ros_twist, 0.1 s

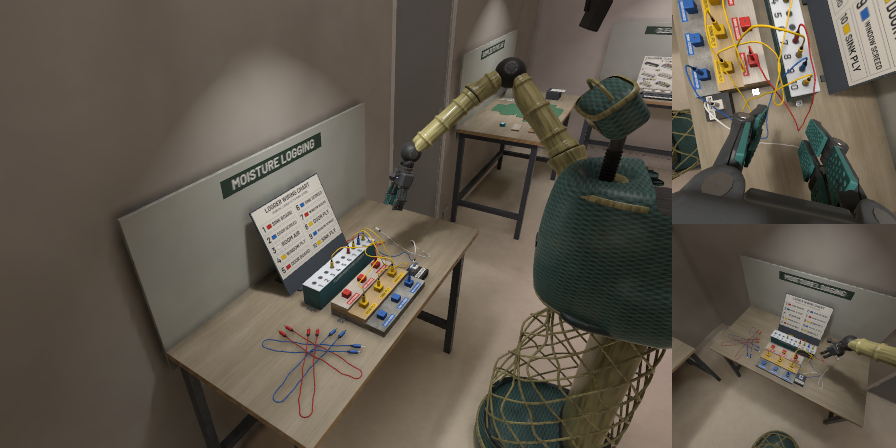R 769 -163 264, 21 28 -94, 77 -64 -1, 52. Base. Camera 300 1427 1166, 36 -77 -52, -92 -40 -5

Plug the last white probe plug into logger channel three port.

twist: {linear: {x: 0.118, y: -0.164, z: -0.040}, angular: {x: 0.37, y: -0.35, z: -0.94}}
gripper: {position: 0.052}
cmd_vel: {linear: {x: 0.000, y: 0.000}, angular: {z: 0.00}}
